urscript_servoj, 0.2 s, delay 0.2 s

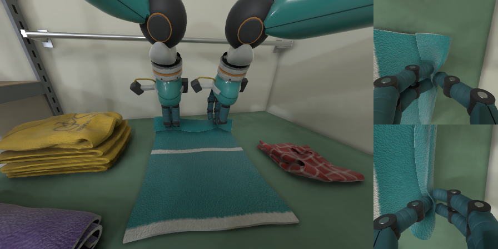R joints 87 47 -78 99 58 -71 71, 567 -87 933, 50 5 -86, 86 11 50, 1, tips 0 -13 145, 12 5 146, -12 5 146. L joints 110 37 -106 96 71 -59 -83, 555 43 933, 49 3 -87, 87 9 49, 1, tips 0 7 145, 12 -11 146, -12 -10 146. Torso joints 482. Base. Head 0 24. Camera 201 0 1072, 91 0 -41, 0 -100 0
servoj([1.5136, 0.8133, -1.3572, 1.7351, 1.0142, -1.2328, 1.2365]) # right
rq_move(254) # right
set_thumb([0.000, -0.013, 0.145]) # right
set_index([0.012, 0.005, 0.146]) # right
set_middle([-0.012, 0.005, 0.146]) # right
servoj([1.9198, 0.6373, -1.8459, 1.6677, 1.2366, -1.0339, -1.4441]) # left
rq_move(254) # left
set_thumb([0.000, 0.007, 0.145]) # left
set_index([0.012, -0.011, 0.146]) # left
set_middle([-0.012, -0.010, 0.146]) # left
set_torso([0.482])
set_base([0.000, 0.000, 0.0000])
set_head([-0.0015, 0.4183])

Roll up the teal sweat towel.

servoj([1.4211, 0.8285, -1.3974, 1.8615, 0.6925, -1.2028, 1.4279]) # right
rq_move(255) # right
set_thumb([0.000, -0.002, 0.141]) # right
set_index([0.012, -0.004, 0.143]) # right
set_middle([-0.012, -0.002, 0.143]) # right
servoj([1.8840, 0.5922, -1.9131, 1.7758, 0.9069, -1.1006, -1.1417]) # left
rq_move(255) # left
set_thumb([0.000, -0.002, 0.141]) # left
set_index([0.012, -0.005, 0.144]) # left
set_middle([-0.012, -0.003, 0.143]) # left
